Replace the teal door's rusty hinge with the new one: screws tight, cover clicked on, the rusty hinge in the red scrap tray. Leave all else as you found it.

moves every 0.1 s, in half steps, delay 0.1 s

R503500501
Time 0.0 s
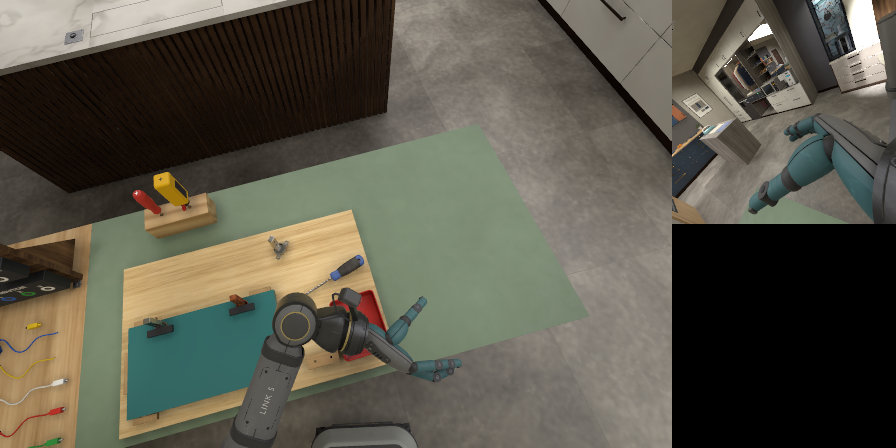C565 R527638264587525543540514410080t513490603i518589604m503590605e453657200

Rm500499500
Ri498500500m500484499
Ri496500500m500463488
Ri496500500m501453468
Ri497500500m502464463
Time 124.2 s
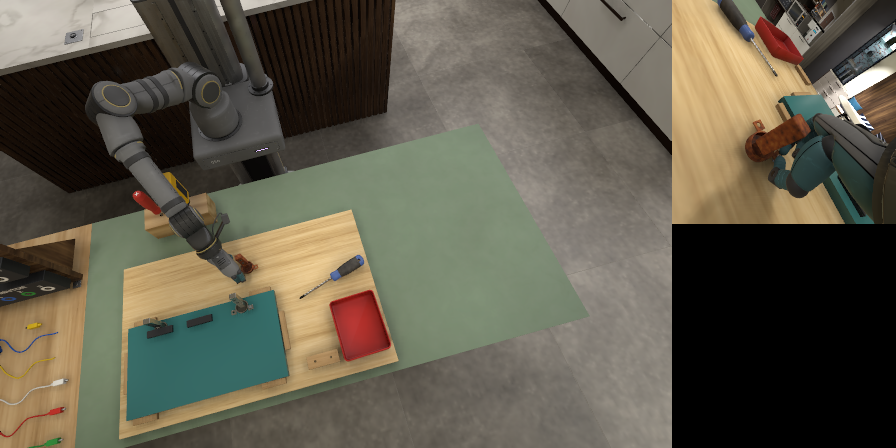C565 R413723315500600500562500421000t514529590i516546592m505536559e358637391

R499480498
R500476500
R500474500t500503499
R500474500
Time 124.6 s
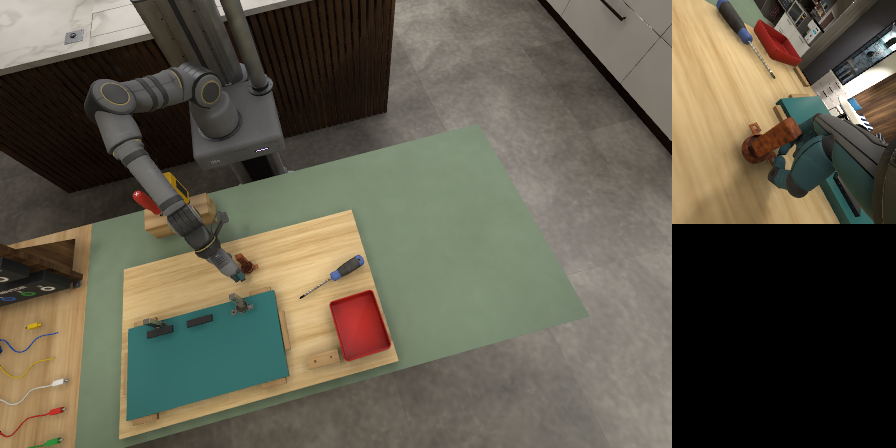C565 R413721315500600500562500421000t515529590i516545592m505536557e357636392

R499476498
R499480498
hold
hold
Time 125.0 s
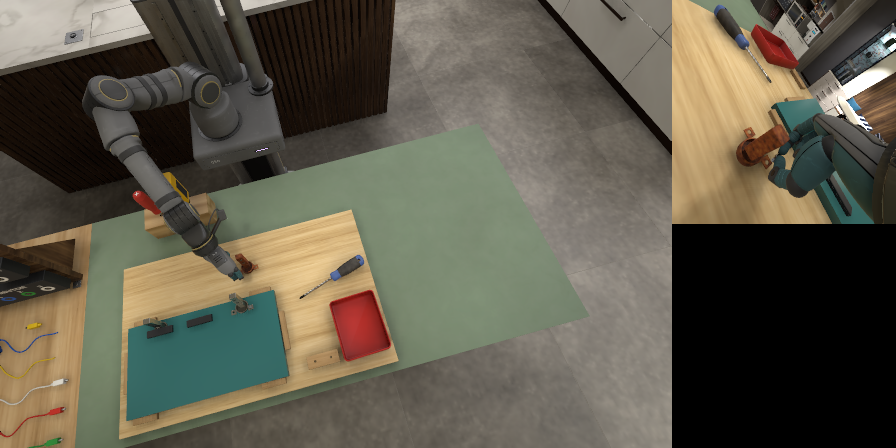C565 R413717315500600500562500421000t515529590i516546592m505536557e357635393

hold
hold
R500478500
R500452500e490490512
R500414496500502500500
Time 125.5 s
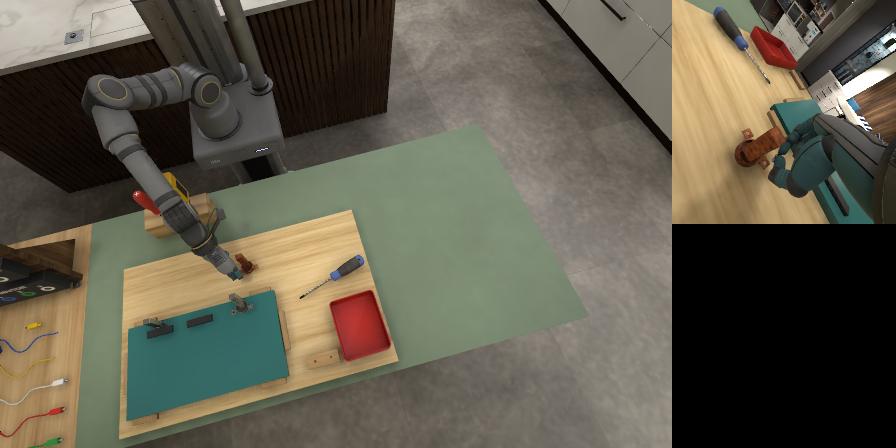C565 R413715315500600500562500421000t515529590i516546592m505536557e357634393

R500388487
R499370469500506500500
R498370449500510500500
R498396420502516499500
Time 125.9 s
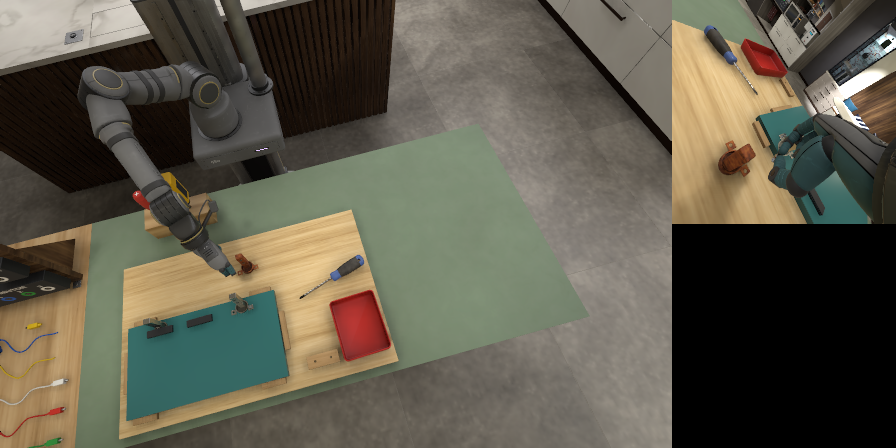C565 R413699312500600500560500420000t515529590i516546592m505536557e357630396

R498436397502520499500
R498500393500520500500
R498556402500518500500e547572435
R498596422498516501500e537576442
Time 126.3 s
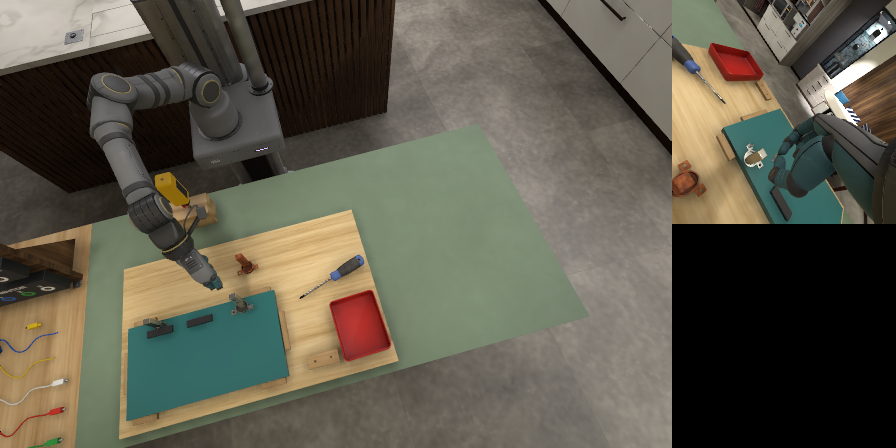C565 R413690298500600501552500415000t515529590i516546592m505536557e365636388

R498614440498512501500t501503499i500497499
R499608460498508501500i500496498
R500592478t501504499m500501499
R499566489m500501498
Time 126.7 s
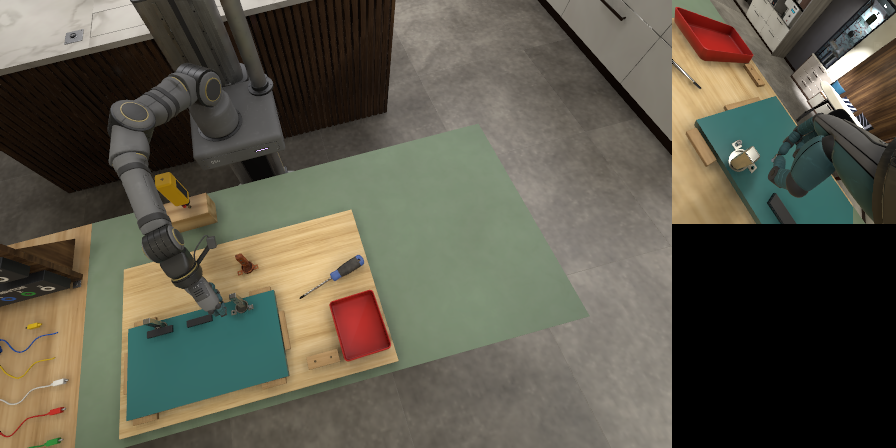C565 R413706288500600501547500412000t515529590i516546592m505536557e369647381

R498544496t501503499
R499524498i500497499m500500501
hold
hold
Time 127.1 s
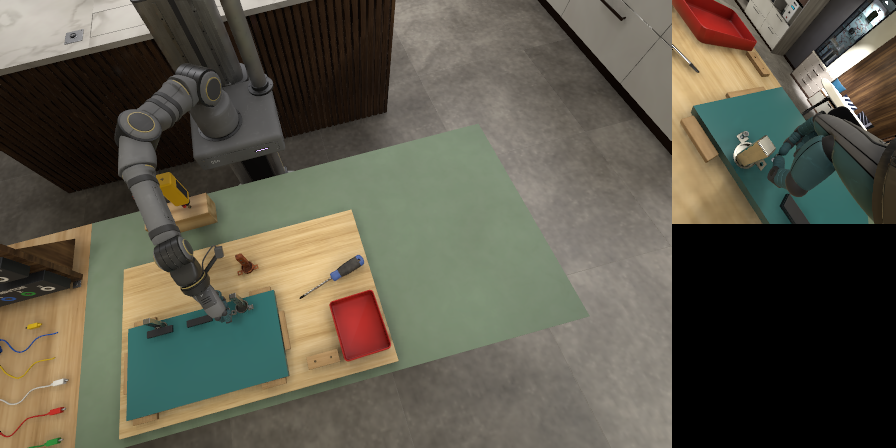C565 R413713287500600500546500411000t516529591i516545592m505537556e369649380

hold
hold
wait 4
R500506500
R502514499
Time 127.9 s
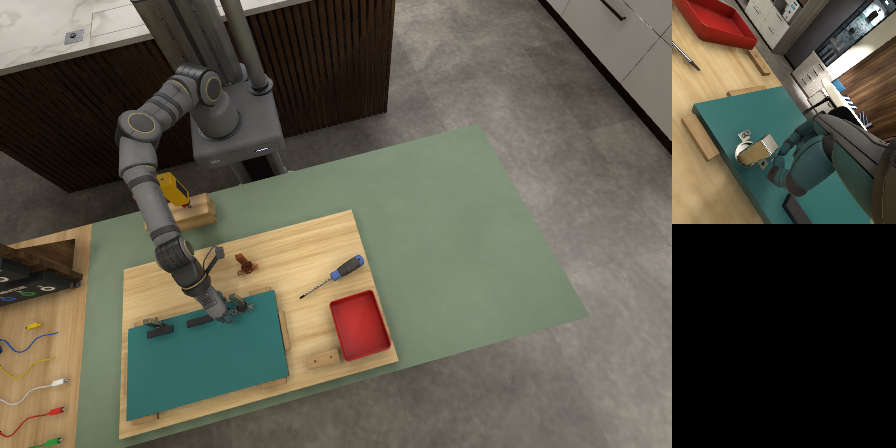C565 R413713287500600500546500411000t516529591i516545592m505537556e369649380

R502522499
R501524497
R499520498
R500514500
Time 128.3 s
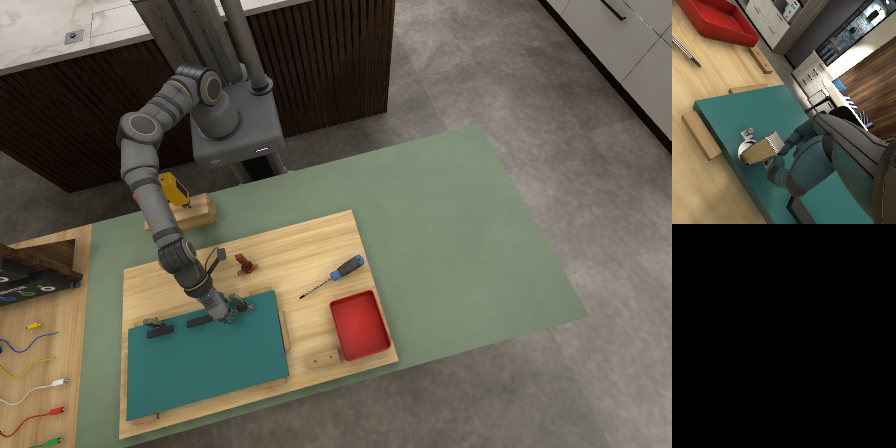C565 R413716287500600500546500411000t516529591i516545592m505537556e369651379

R498508501
hold
R498502501500502500500
hold
